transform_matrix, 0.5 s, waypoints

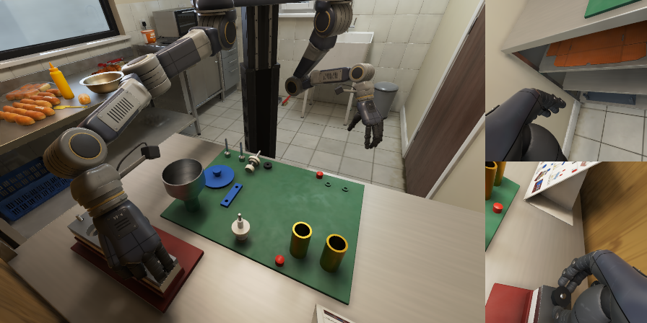R 650 -466 922, 0 0 -100, 88 47 0, 26, tips 15 28 124, 24 70 125, 6 69 126, -10 40 66, -21 39 59. L 303 269 833, -9 0 -100, -100 0 9, 96, tips 15 12 123, 21 -106 124, 4 -106 125, -13 -107 122, -28 -104 102. Base. Camera 898 -341 1321, -76 17 -63, 26 96 -6
right matrix: -0.473 0.881 0.001 0.650 0.881 0.473 0.004 -0.466 0.003 0.003 -1.000 0.922; gripper: 0.026; thumb: 0.015 0.028 0.124; index: 0.024 0.070 0.125; middle: 0.006 0.069 0.126; ring: -0.010 0.040 0.066; little: -0.021 0.039 0.059
left matrix: -0.003 -0.996 -0.090 0.303 -1.000 0.003 0.002 0.269 -0.001 0.090 -0.996 0.833; gripper: 0.096; thumb: 0.015 0.012 0.123; index: 0.021 -0.106 0.124; middle: 0.004 -0.106 0.125; ring: -0.013 -0.107 0.122; little: -0.028 -0.104 0.102
base: 0.000 0.000 0.000

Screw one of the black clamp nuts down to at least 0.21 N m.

right matrix: -0.536 0.844 0.003 0.650 0.844 0.536 0.001 -0.465 0.000 0.003 -1.000 0.921; gripper: 0.008; thumb: 0.016 0.035 0.122; index: 0.023 0.066 0.124; middle: 0.006 0.062 0.124; ring: -0.010 0.040 0.063; little: -0.020 0.039 0.056
left matrix: -0.003 -0.996 -0.090 0.302 -1.000 0.003 0.001 0.269 -0.001 0.090 -0.996 0.833
